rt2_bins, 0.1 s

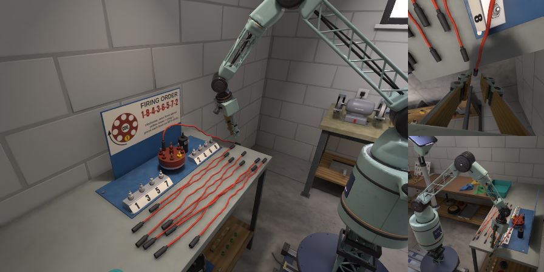R 762 -11 79, -16 -32 -93, 90 -44 0, 27. Base. Camera 249 1042 661, 51 -73 -47, -81 -58 2

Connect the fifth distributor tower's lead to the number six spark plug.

0 125 122 122 130 128 128 216 128 128 128
